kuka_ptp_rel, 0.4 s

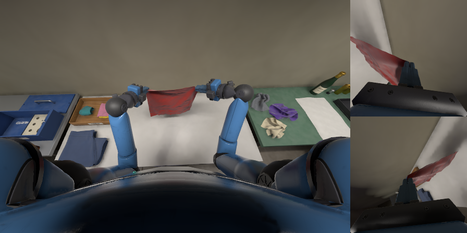R joints 11 12 129 51 -95 -124, 544 -119 475, 57 68 -47, -29 -36 -88, 2. L joints 1 3 142 18 -85 -102, 537 163 474, 84 -29 -47, 44 -15 88, 2. Torso joints 836. Base. Head 0 60. Camera 100 9 945, 50 -1 -87, 0 -100 1

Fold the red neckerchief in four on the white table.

R: PTP_REL {A1 -2.09, A2 0.37, A3 -0.21, A4 -1.92, A5 0.53, A6 0.73}
R: GRIP(0.0)
L: PTP_REL {A1 2.54, A2 0.06, A3 -0.93, A4 2.51, A5 0.36, A6 -1.17}
L: GRIP(0.2)
SET_base({forward -0.2, left -0.1, turn_left -0.04})
